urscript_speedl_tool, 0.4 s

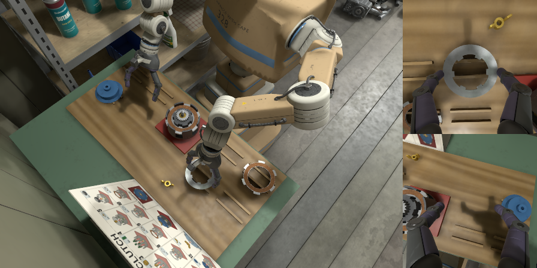R -196 825 571, -27 84 -47, -86 0 50, 98, tips 0 -58 146, 0 57 146. L 20 913 299, -16 97 -17, -72 0 69, 103, tips 0 61 147, 0 -59 148. Base. Camera 970, 2 90 44, 100 -2 0

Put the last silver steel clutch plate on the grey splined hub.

speedl(in_tool([0.000, 0.144, 0.021, -0.38, -0.01, 0.59]), a=5) # right
rq_move(53) # right
set_thumb([0.000, 0.000, 0.000]) # right
set_index([0.000, 0.000, 0.000]) # right
speedl(in_tool([-0.020, 0.122, -0.189, 0.00, 0.00, 0.00]), a=5) # left
rq_move(76) # left
set_thumb([0.000, 0.000, 0.000]) # left
set_index([0.000, 0.000, 0.000]) # left
set_base([0.000, 0.000, 0.000])
